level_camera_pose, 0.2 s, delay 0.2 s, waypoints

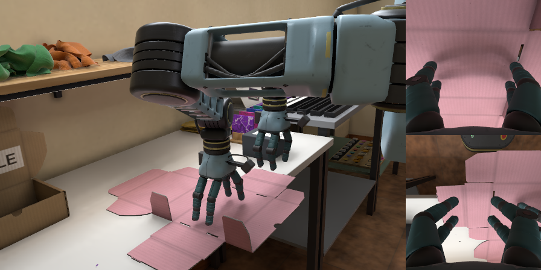R 165 343 864, -2 100 -2, -61 -2 -79, 50, tips 19 -31 131, 19 36 131, -19 33 131, -19 -35 131. L 17 400 739, 0 100 0, -61 0 -80, 112, tips 18 66 131, 19 -66 131, -19 -66 131, -19 66 131. Base. Camera 428, -2 30 96, 100 5 0
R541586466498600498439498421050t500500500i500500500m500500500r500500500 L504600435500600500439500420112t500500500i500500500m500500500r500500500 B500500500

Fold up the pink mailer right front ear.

R548587465485597481441476423030t500509500i500486499m500488499r500513499 L505605435500600500439500421112
